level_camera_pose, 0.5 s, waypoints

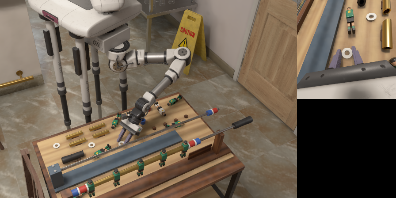R -88 1339 1116, -47 70 -53, -75 0 66, 32. Base. Camera 1371, 3 68 74, 100 -4 0
R478835529453570447425500566032 B500500500

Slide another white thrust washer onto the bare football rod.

R481818534453571447422495562000
